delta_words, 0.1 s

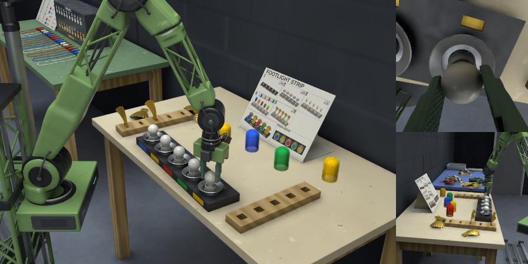R 45 880 1415, 0 100 0, 87 0 -49, 43. Base. Camera 959, 0 44 90, 100 0 0

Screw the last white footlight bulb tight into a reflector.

R right 0 cw 20 close 2 B500500500
